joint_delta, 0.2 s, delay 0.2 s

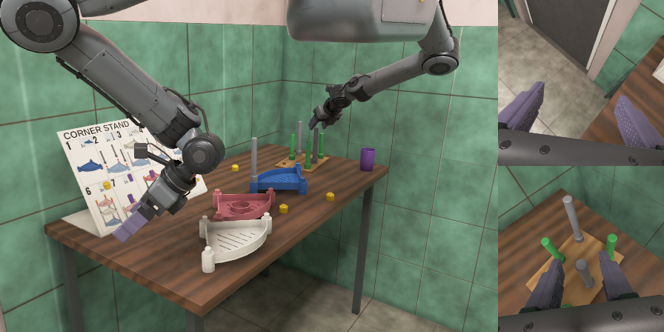R joints -20 53 1 87 -6 -30 -109, 457 -633 889, 65 -38 -66, -51 -86 0, 48. L joints 64 55 -135 124 -41 -91 8, 275 363 882, 56 45 -70, 62 -78 0, 94. Torso joints 622. Base. Camera -386 782 1245, 62 -72 -31, -76 -65 1

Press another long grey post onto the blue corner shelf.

R577469439409523535465500 B500500500
